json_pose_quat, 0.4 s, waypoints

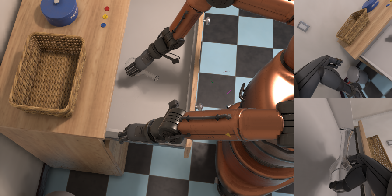R 626 -127 55, 49 -14 -86, 54 82 18, 57, tips 13 5 105, 18 74 105, 3 76 105, -11 75 102. L 543 231 317, 0 0 -100, -100 0 0, 81, tips 13 10 103, 18 -89 104, 3 -89 105, -11 -90 102. Camera 434 521 1361, 9 -37 -92, -99 -14 -4
{"right": {"position": [0.626, -0.127, 0.055], "rotation": [0.265, 0.296, 0.917, 0.010], "gripper": 0.057, "thumb": [0.013, 0.005, 0.105], "index": [0.018, 0.074, 0.105], "middle": [0.003, 0.076, 0.105], "ring": [-0.011, 0.075, 0.102]}, "left": {"position": [0.543, 0.231, 0.317], "rotation": [0.001, 0.707, -0.707, 0.000], "gripper": 0.081, "thumb": [0.013, 0.010, 0.103], "index": [0.018, -0.089, 0.104], "middle": [0.003, -0.089, 0.105], "ring": [-0.011, -0.090, 0.102]}}

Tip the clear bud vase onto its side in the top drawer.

{"right": {"position": [0.624, -0.160, 0.044], "rotation": [0.345, 0.182, 0.919, -0.052], "gripper": 0.043, "thumb": [0.012, 0.039, 0.099], "index": [0.017, 0.056, 0.104], "middle": [0.003, 0.064, 0.104], "ring": [-0.010, 0.070, 0.102]}, "left": {"position": [0.543, 0.231, 0.316]}}
